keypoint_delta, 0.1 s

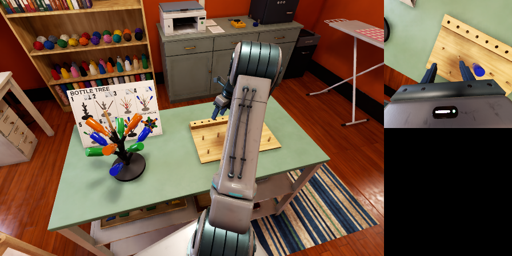R 123 604 683, -27 96 2, 69 18 70, 56. Base. Head -28 46. Camera 788, 0 71 70, 100 1 0

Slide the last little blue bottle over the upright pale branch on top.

R540521507517511515522497513 B500500500
